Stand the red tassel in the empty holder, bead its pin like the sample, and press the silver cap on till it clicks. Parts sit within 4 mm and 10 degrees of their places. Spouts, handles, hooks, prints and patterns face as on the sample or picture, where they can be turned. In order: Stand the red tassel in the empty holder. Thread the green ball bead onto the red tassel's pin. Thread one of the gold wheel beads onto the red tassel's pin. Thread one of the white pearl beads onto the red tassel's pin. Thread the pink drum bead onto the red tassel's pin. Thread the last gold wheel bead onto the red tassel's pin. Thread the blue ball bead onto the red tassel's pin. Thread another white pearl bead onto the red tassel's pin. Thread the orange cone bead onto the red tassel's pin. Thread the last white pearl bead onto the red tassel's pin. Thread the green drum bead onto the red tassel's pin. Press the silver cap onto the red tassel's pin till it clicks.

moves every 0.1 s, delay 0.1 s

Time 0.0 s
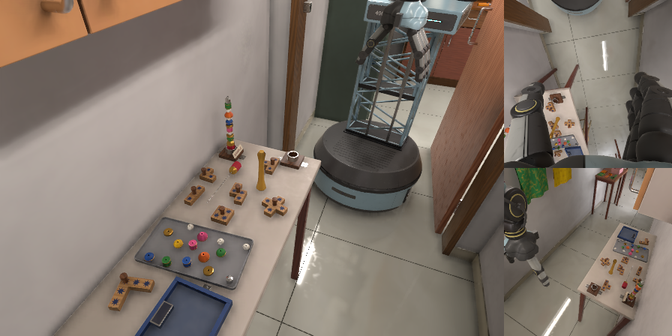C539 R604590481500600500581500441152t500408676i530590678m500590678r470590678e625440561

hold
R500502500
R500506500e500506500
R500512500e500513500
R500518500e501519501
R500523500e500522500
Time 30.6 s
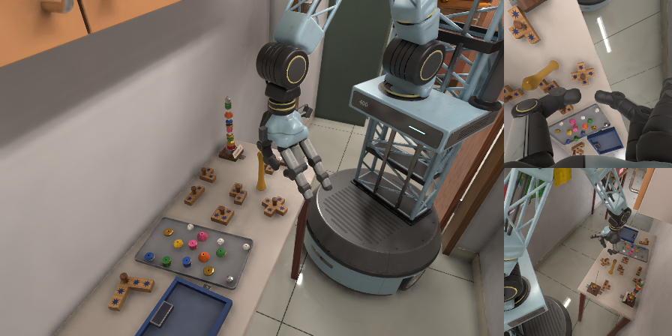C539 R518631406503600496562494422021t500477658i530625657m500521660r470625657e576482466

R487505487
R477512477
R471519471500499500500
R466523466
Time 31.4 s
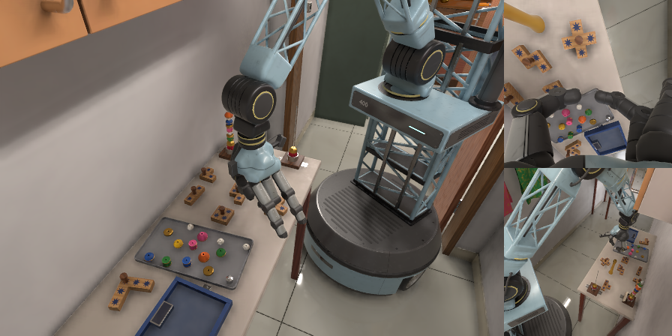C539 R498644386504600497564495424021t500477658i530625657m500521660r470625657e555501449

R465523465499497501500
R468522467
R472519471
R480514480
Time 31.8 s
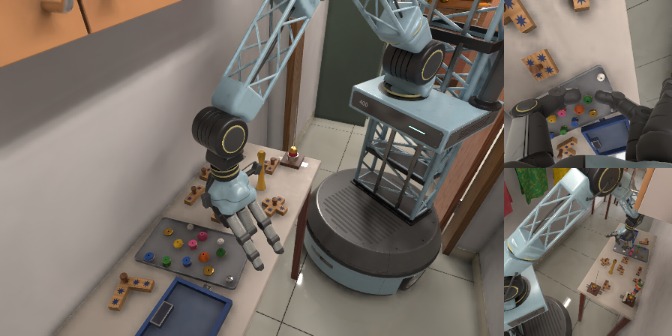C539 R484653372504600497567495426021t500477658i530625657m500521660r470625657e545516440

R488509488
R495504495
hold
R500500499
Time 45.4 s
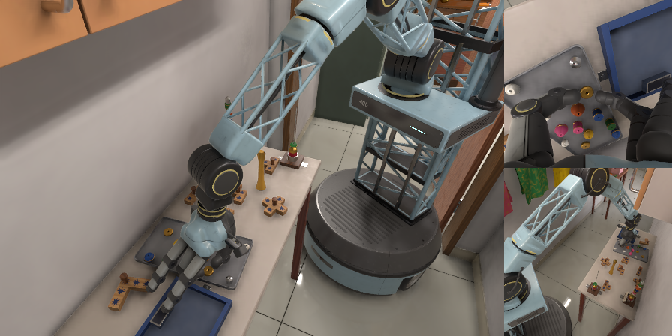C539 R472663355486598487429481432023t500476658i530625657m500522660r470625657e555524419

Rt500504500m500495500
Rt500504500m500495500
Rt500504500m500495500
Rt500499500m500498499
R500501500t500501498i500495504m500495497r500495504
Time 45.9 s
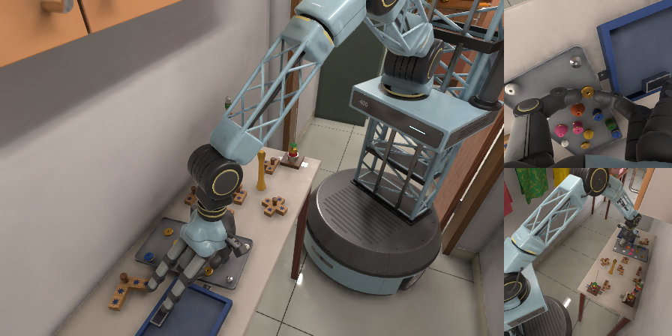C539 R472663355486598487429481432017t500479658i530625657m500519661r470625657e555524419

Ri500493506r500493506
Rt500503498i500492506m500495498r500492506
Ri500492506m500496499r500492506
Rt500503499i500492506r500492506
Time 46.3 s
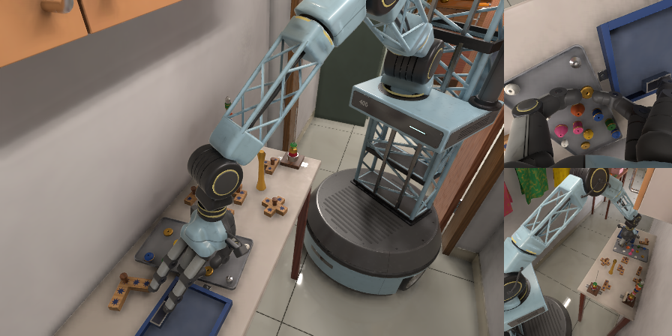C539 R472663354486598487429481432015t500478657i530617663m500517659r470617663e555524419

Ri500492505r500492505
R500499500i500492505r500492505
R500492500i500492505r500492505
R501483502t500503499i500493504r500493504
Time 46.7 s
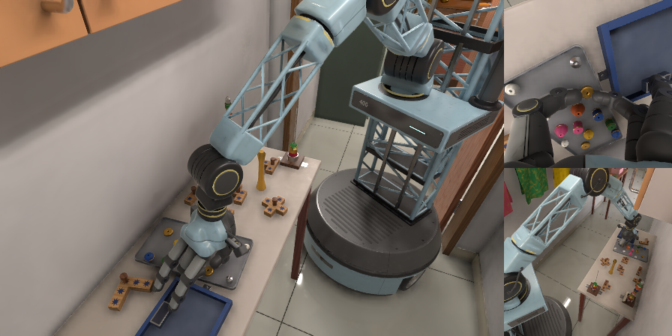C539 R472663355486598487429481432013t500479657i530607669m500515659r470607669e555524420

R507473510501497499500t500503499i500494503m500497499r500494503
R515469520502494498500t500502500i500496502r500496502
R517472524502493498500t500501501i500523484m500499502r500523484
R511485515t500504501m500498502
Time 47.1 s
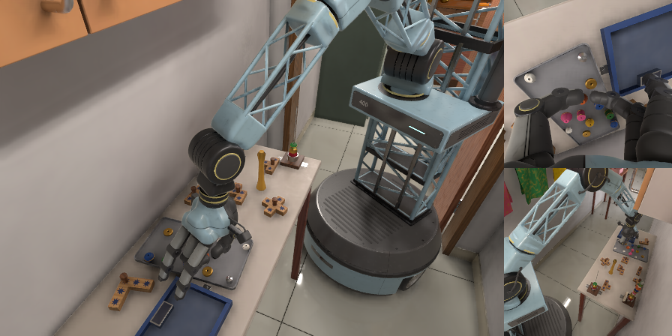C539 R476652360488598488433483428007t500482657i530602673m500512658r470602673e559514426

Rt500504501m500497502
Rt500505501i500506495m500496501r500506495
Rt500504500m500496500
Rt500501500m500502500
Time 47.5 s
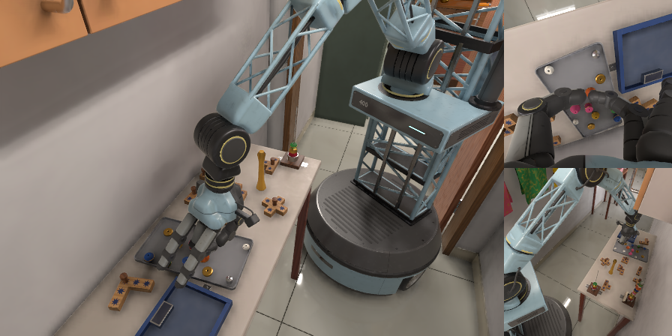C539 R478650362489599488434484426001t500486658i530624657m500510660r470624657e559513427

R500501499500502500500t500496500m500507500
R499501498500505500500t500492501m500510500
R497502495501510499500t500489500m500511500
R495504493501515498500t500492500
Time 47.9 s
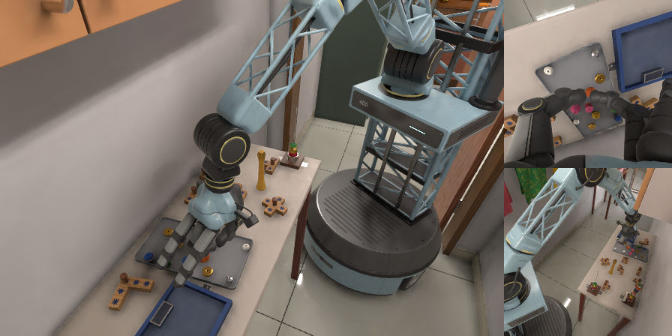C539 R477650362488599489431484430011t500482658i530625657m500516660r470625657e560514425

R494505491501518498500
R494504491501519498500
R494504491501519498500t500499500
R493505491502519498500
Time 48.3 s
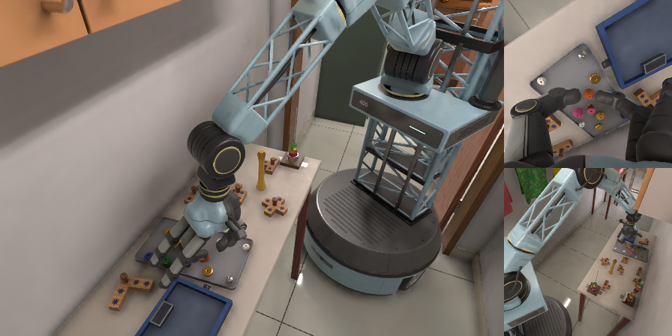C539 R475652359489599492417487446022t500476658i530625657m500522660r470625657e560518420

R494505492502518498500
R494506492501517498500
R496508494500512499500
R497510497500507500500
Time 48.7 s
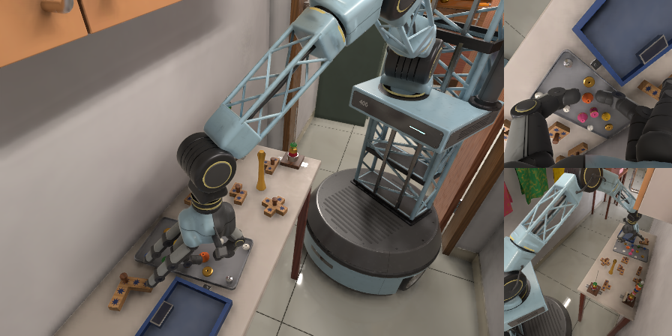C539 R473654355491600497405491469023t500476658i530625657m500522660r470625657e561525414

R499509499500503500500
hold
hold
hold
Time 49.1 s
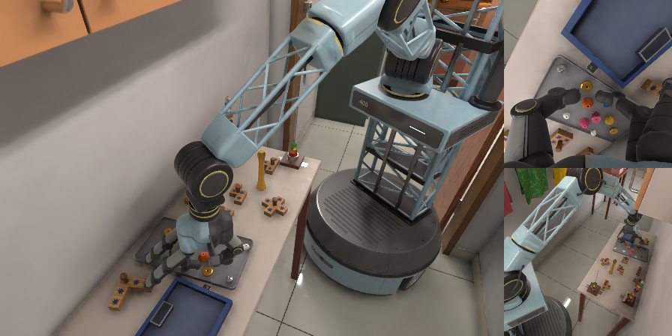C539 R472657354492600498403491475023t500476658i530625657m500522660r470625657e560528412

hold
R499507500
R499513499
R499517499
R500513500
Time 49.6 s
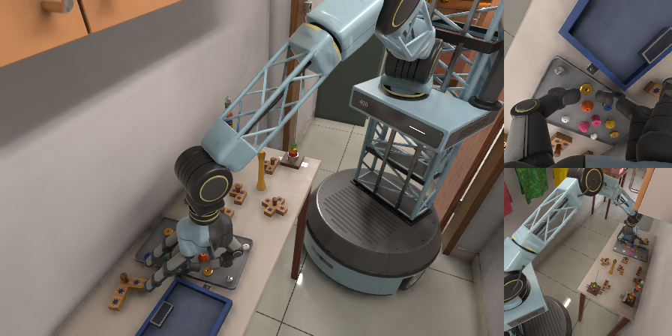C539 R472661354492600498404491475023t500476658i530625657m500522660r470625657e559530411

R500507500
R500503500
hold
Rt500502500m500498500
Rt500505500m500494500
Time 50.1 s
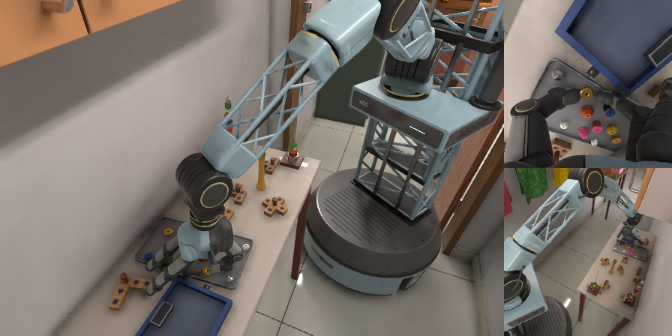C539 R472664354492600498404491475023t500476658i530625657m500522660r470625657e558532411

Rt500505500
Rt500504500m500494500
Rt500500499i500499501m500498498r500499501
Rt500501498i500493506m500495496r500493506
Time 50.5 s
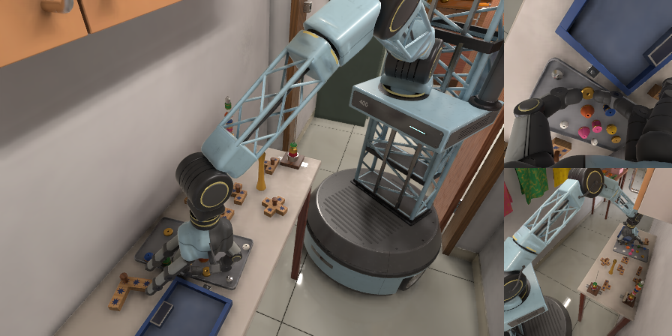C539 R472663354491600498404491475016t500479659i530625657m500518661r470625657e558532411

hold
Rt500503499i500492506m500494498r500492506
Rt500504499i500492506r500492506
Ri500492506r500492506
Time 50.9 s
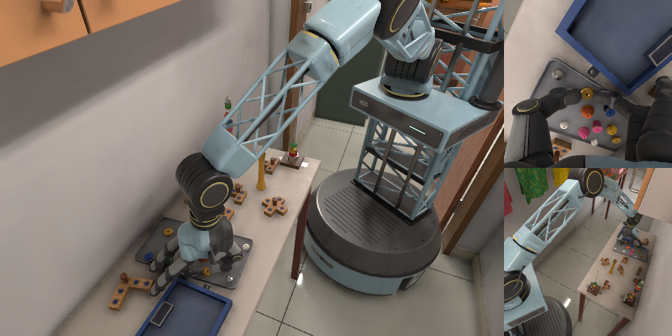C539 R472664354492600498404491475016t500478658i530615664m500518660r470615664e558532411

Ri500492505m500495498r500492505
Ri500492505r500492505
R500496500i500493504r500493504
R500489500i500492504r500492504
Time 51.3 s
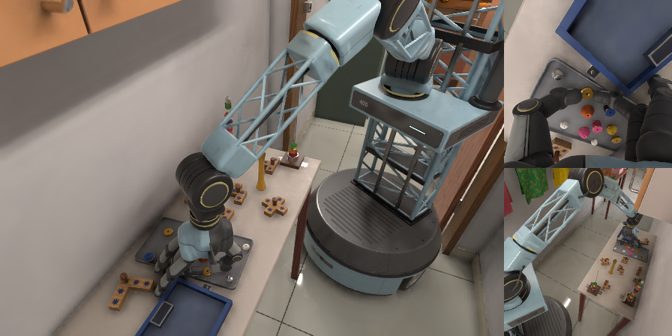C539 R472663354492600498404491475015t500479658i530607670m500517660r470607670e558531411

R502481504
R505475510
R511472521
R518472533
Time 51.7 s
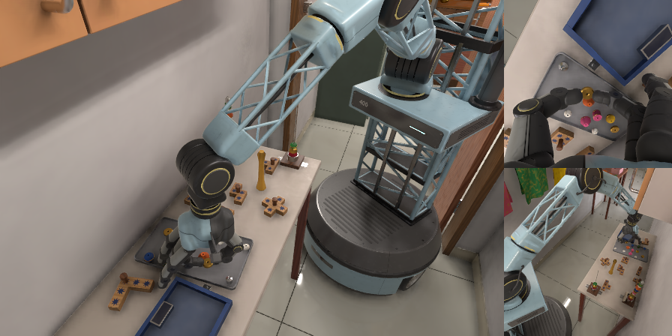C539 R474654358491600497404491475015t500479658i530600673m500517660r470600673e561523414

R523473542
R524474546
R524475547
R524476547501499499500
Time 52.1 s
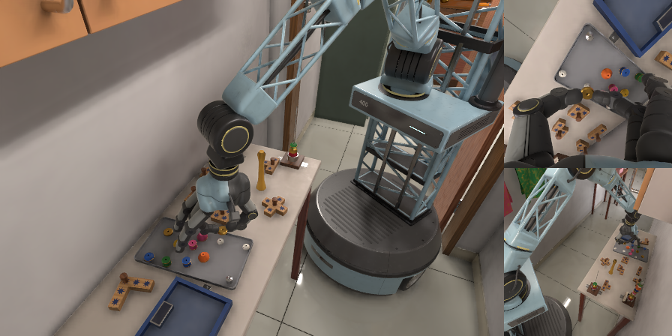C539 R483644375491600497404490475015t500479658i530600673m500517660r470600673e569506426

R525477547501497499500e522466529
R525477546501493499500
R525477546502489499500
R525477547502487498500
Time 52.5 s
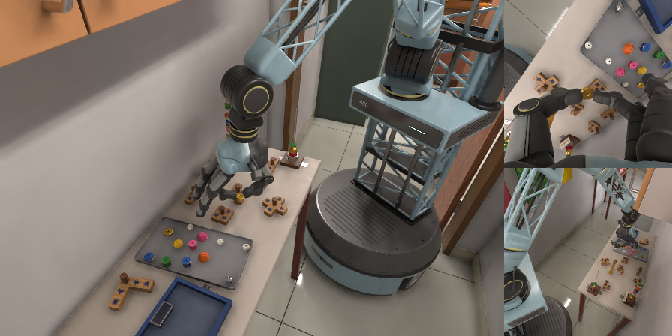C539 R493635394491600497406491467015t500479658i530600673m500517660r470600673e578492439

R525479547502485498500
R525479546502484498500
R525479547502483499500
R525479547502483499500
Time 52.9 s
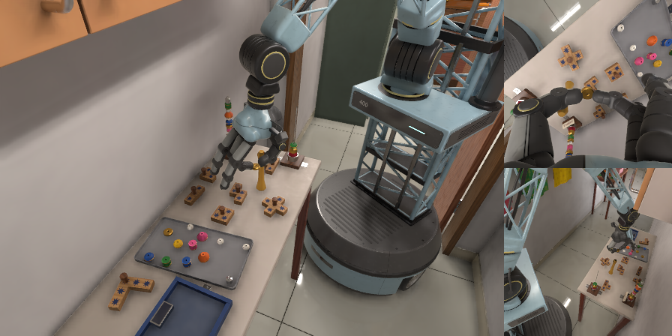C539 R502627411493600497414492450015t500479658i530600673m500517660r470600673e584484451

R526479547502482499500
R525479547502482498500
R526480546502481498500
R525480547502482499500
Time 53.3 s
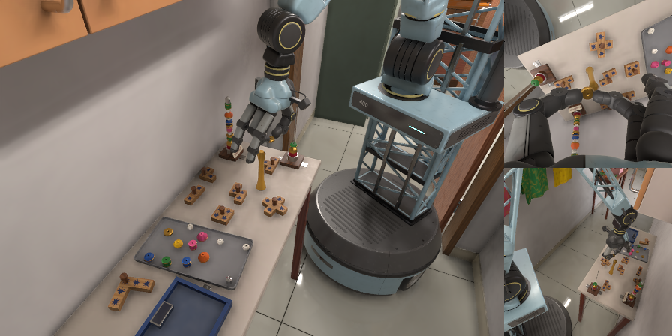C539 R514618432494600497432494427015t500479658i530600673m500517660r470600673e597473472

R525481547502483499500
R525481547502486499500
R524484543501491499500
R521487538501496499500
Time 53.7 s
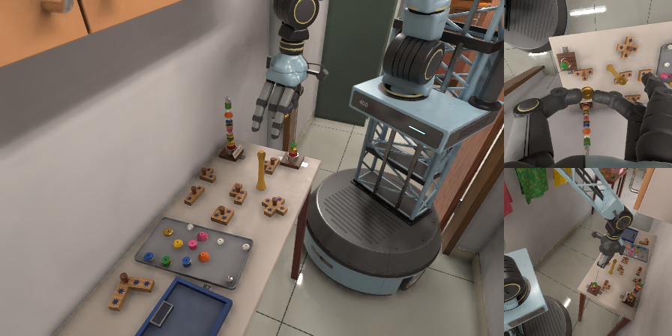C539 R524611451495600497447495415015t500479658i530600673m500517660r470600673e610469487

R516491530
R511495522
R507499514
R504501508
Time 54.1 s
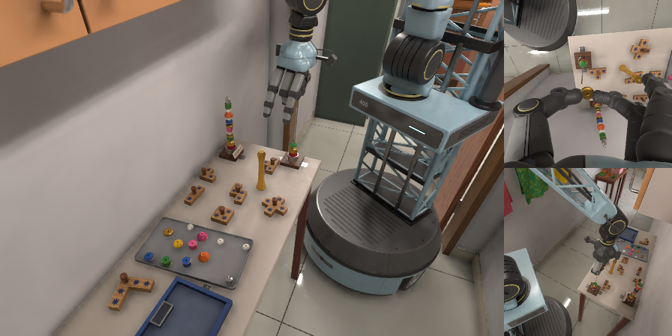C539 R529608460496600498448496415015t500479658i530600673m500517660r470600673e617468493

hold
R501501502
hold
hold
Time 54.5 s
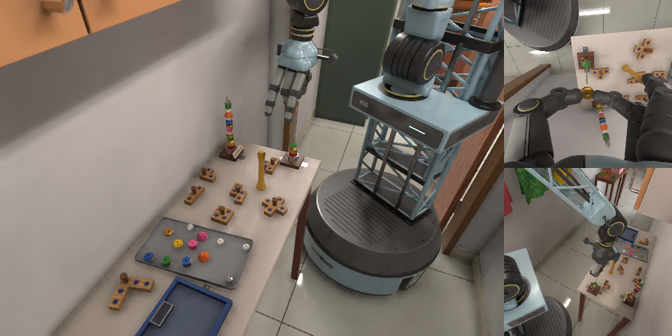C539 R530609461496600498448496415015t500479658i530600673m500517660r470600673e618468494

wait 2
R503503498
R506506497
R507508497
R504508498
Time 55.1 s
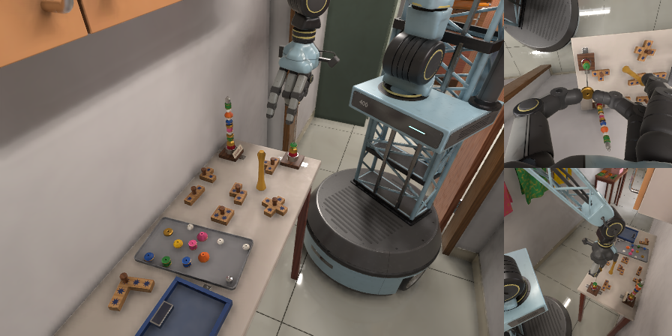C539 R531610461496600498448496415015t500479658i530600673m500517660r470600673e618468494

R502508499
R500507499
R500504500
hold
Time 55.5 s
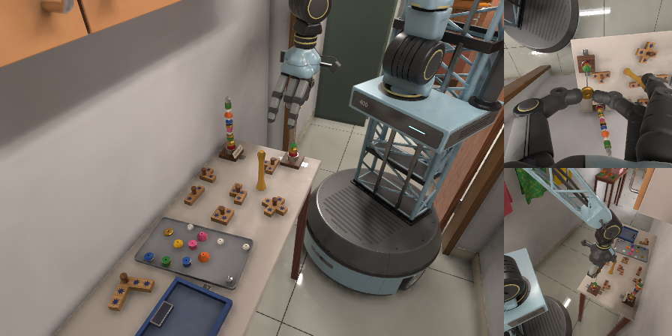C539 R532613460496600498448496415015t500479658i530600673m500517660r470600673e616468493

hold
hold
R500508500
R500518500
R500529500
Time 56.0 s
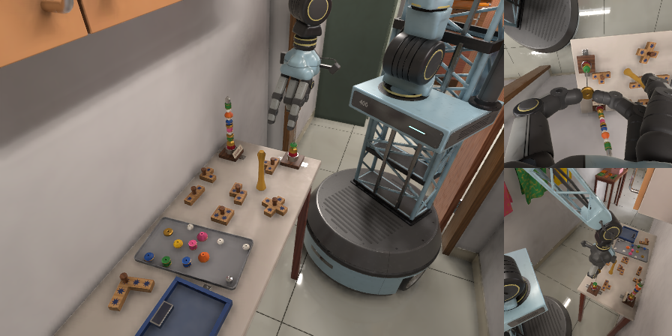C539 R532615460496600498448496415015t500479658i530600673m500517660r470600673e615468492

R500534500
R501537501
R501535501
R500527500
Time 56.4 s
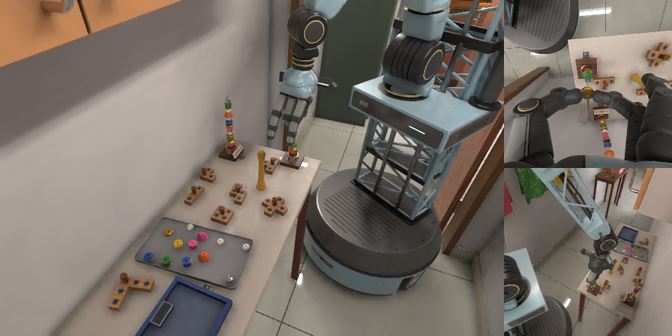C539 R532629460496600498448497415015t500479658i530600673m500517660r470600673e605470485

R500518500m500496499
R500509500t500501500m500499500
Rt500499500m500501500
hold
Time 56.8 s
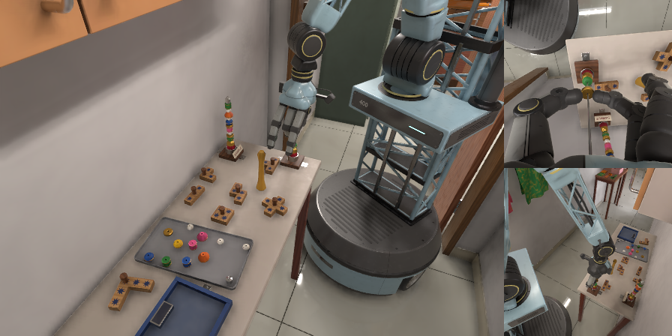C539 R532636460496600498448497415015t500479658i530600673m500518661r470600673e598472480

Rt500498500m500501500
Rt500496500i500511494m500505500r500511494
Ri500517489r500517489
Ri500518488r500518488
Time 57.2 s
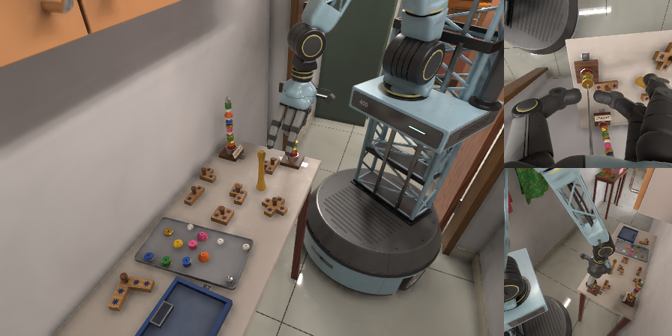C539 R532636460496600498448496415021t500476658i530606670m500520661r470606670e598472480

Ri500513490r500513490
Ri500507495r500509494
Ri500505496
Rr500503498
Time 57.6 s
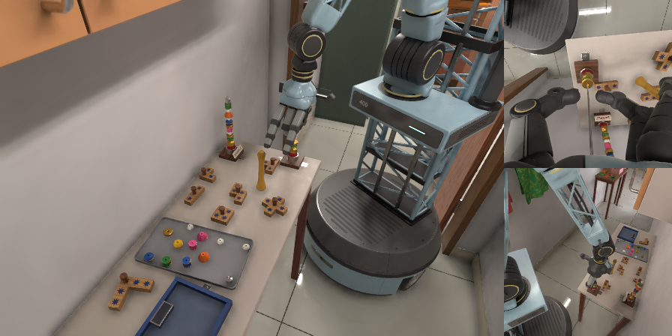C539 R532636460496600498448496415025t500475658i530623658m500523661r470624658e598472480

hold
Ri500501499
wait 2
R495492503
R489483504
R480469502
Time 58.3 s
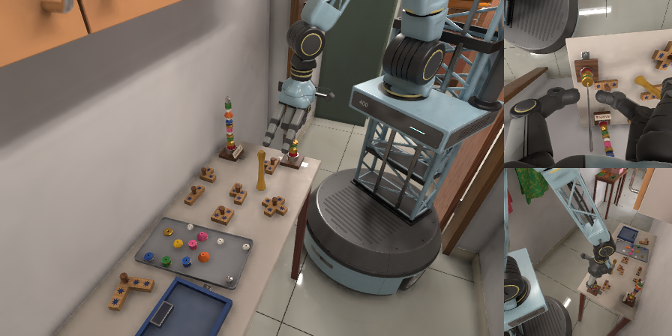C539 R530633461496600498448496415025t500475658i530624657m500523661r470625657e600471481

R473462495
R468464480500504500500
R467475465500509500500t500502500m500497500
R468489454499515500500t500501500m500499499
